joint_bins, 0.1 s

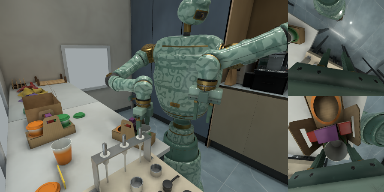R joints 66 20 -77 105 104 -121 25, 403 -45 86, 0 0 -100, -99 -11 0, 65. L joints 127 47 -127 133 118 -79 107, 356 199 197, 1 0 -100, -10 99 0, 35. Torso joints 338. Base. Camera 904 313 456, -77 -55 -32, -58 81 1

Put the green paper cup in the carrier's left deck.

128 128 128 128 128 128 128 147 128 128 128 128 128 128 128 82 128 128 128 128
